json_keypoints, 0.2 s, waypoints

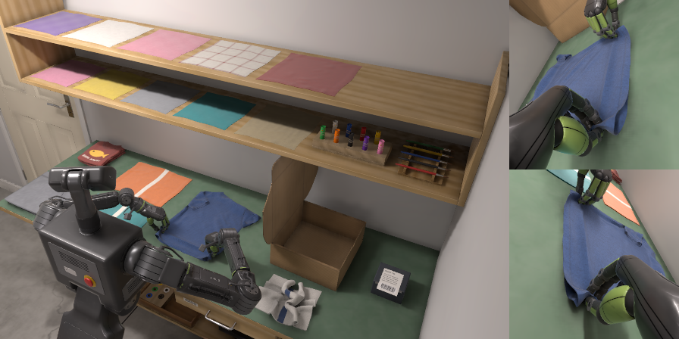R 442 -157 25, 3 6 -100, 50 86 7, 0, tips 15 43 123, 21 57 125, 4 57 125, -13 53 122, -28 55 109. L 450 124 30, 4 -9 -99, -49 86 -10, 0, tips 16 -42 122, 21 -56 124, 5 -57 124, -13 -54 122, -28 -55 109. Base. Camera -626 -908 1384, 72 37 -58, 46 -89 0
{"right": {"points": [437.9, -163.9, 145.0, 436.9, -165.6, 24.6, 446.8, -148.4, 25.9], "thumb": [15.0, 42.6, 122.5], "index": [21.1, 57.3, 124.9], "middle": [4.2, 57.2, 125.0], "ring": [-13.0, 53.1, 121.6], "little": [-27.8, 55.2, 109.0]}, "left": {"points": [444.8, 135.4, 149.5, 444.7, 132.9, 29.1, 454.6, 115.6, 31.1], "thumb": [15.6, -42.2, 122.1], "index": [21.4, -56.4, 124.5], "middle": [4.6, -57.3, 124.2], "ring": [-12.7, -54.1, 121.8], "little": [-28.0, -55.4, 109.3]}, "base": [0.0, 0.0, 0.000]}

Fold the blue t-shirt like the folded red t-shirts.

{"right": {"points": [402.7, -164.2, 145.3, 401.4, -166.0, 24.9, 411.5, -148.5, 26.3], "thumb": [16.4, 53.8, 118.0], "index": [20.3, 49.8, 122.2], "middle": [4.0, 54.5, 123.6], "ring": [-13.0, 54.5, 121.5], "little": [-27.9, 56.1, 109.0]}, "left": {"points": [406.2, 134.6, 150.1, 405.1, 133.8, 29.7, 415.3, 116.2, 31.4], "thumb": [16.3, -52.3, 117.7], "index": [20.9, -49.8, 122.1], "middle": [4.7, -55.3, 123.5], "ring": [-12.7, -54.2, 121.7], "little": [-27.8, -56.2, 109.3]}, "base": [-0.6, -0.1, 0.000]}
